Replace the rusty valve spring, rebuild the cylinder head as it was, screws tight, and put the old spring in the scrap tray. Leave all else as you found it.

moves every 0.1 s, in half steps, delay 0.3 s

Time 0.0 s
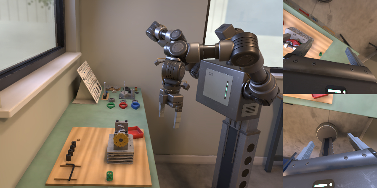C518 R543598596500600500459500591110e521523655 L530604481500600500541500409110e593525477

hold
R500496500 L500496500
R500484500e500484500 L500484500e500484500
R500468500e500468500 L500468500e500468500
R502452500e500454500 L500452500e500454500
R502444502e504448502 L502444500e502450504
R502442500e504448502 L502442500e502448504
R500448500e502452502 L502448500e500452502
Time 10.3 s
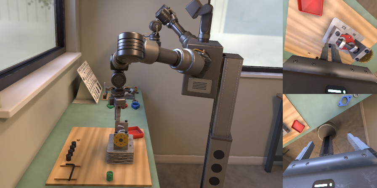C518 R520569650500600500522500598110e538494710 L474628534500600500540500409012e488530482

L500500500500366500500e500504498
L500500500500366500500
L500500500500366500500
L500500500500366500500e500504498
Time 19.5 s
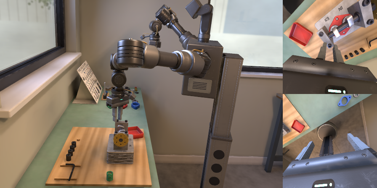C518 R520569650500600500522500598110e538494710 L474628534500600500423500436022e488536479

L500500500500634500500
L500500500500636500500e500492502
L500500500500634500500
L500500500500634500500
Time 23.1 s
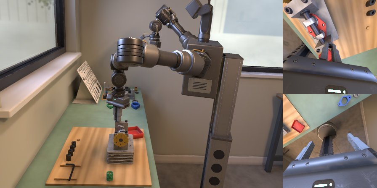C518 R520569650500600500522500598110e538494710 L474628534500600500413500549012e488535480

L500500498500366500500
L500500498500364500500e500500500
L500500498500364500500
L500500498500372500500
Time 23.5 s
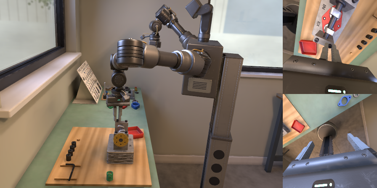C518 R520570650500600500522500598110e538494710 L474628534500600500407500463012e488536480

L500500500500414500500
hold
L500500500500492500500
hold
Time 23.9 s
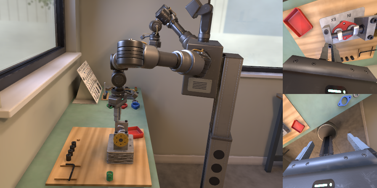C518 R520569650500600500522500598110e538494710 L474628534500600500470500405012e488536479

hold
L500500498500550500510e502492498
L500500498500600500500
L502500498500632500500
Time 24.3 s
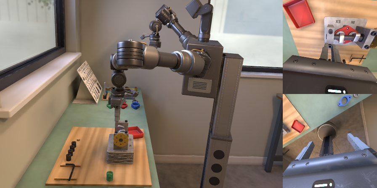C518 R520569650500600500522500598110e538494710 L474628534500600500487500401012e488537479

L502500500500636500500e500494502
L500500500500636500500
L500500502500634500500
L500500500500634500500e500494504
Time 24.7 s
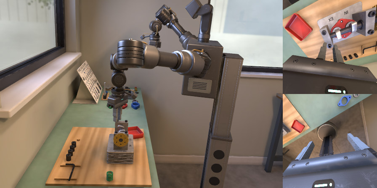C518 R520569650500600500522500598110e538494710 L474628533500600500439500420022e488536479

L500500500500634502500
L500500500500636502500
L500500500500634500500e500494502
L500500500498634500500
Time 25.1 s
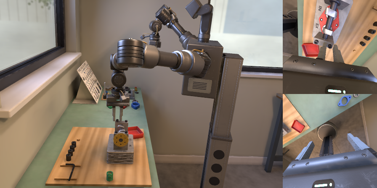C518 R520569650500600500522500598110e538494710 L474628534500600500400500498022e488535480

L500500500500636500500
L502500500500636500500e500494502
L500500500500634500500
L500500500500634502500
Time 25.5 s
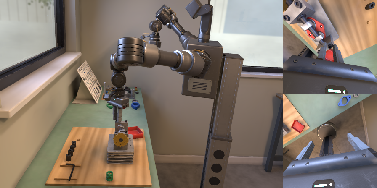C518 R520569650500600500522500598110e539494710 L474628533500600500436500577022e488534480

L500500500500634500500e500496500
L500500500500634500500
L500500500500634500500e500490504
L500500500500634500500
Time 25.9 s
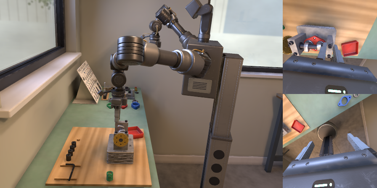C518 R520569650500600500522500598110e538494710 L474628534500600500521500598022e488533481

L500500500500634500500
L500500500500634500500
L500500500500634500500e500492502
L500500500500634500500
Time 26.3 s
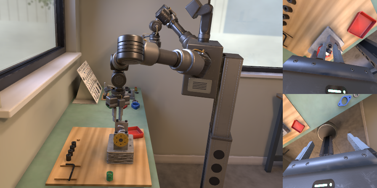C518 R520569650500600500522500598110e538494710 L474628533500600500589500545022e488532481

L502500500500618500478
L502500500500536500500
L500498500500442500500e500502502
L500498500500382500500
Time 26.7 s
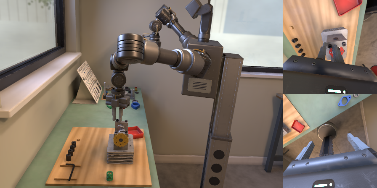C518 R520569650500600500522500598110e538494710 L474629533500600500591500459022e488531481

L500498500500366500500e500500500
L500498500500364500500
L500498500500366500500
L500498500500366500500e500506500
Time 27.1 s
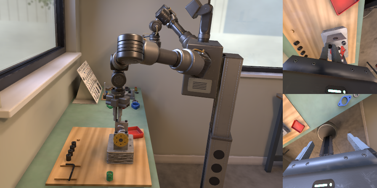C518 R520570650500600500522500598110e538494710 L474629534500600500596500471012e488532481

L500498500500366500500
L500498500500364500500e500500500
L500498500500366500500
L500498500500366500500
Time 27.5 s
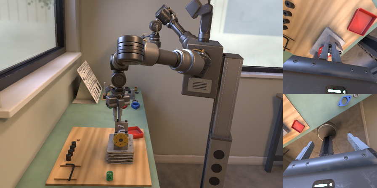C518 R520569650500600500522500598110e538494710 L474629534500600500582500557012e488533481

L500498500500366500500e500504500
L500498500500364500500
L500498500500366500500
L500498500500366500500e500502500
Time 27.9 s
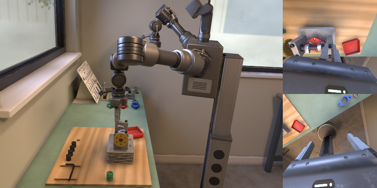C518 R520569650500600500522500598110e538494710 L474628534500600500507500600012e488534480

L500498500500364500500
L500498500500364500500
L500498498500366500500e502502498
L500498498500366500500
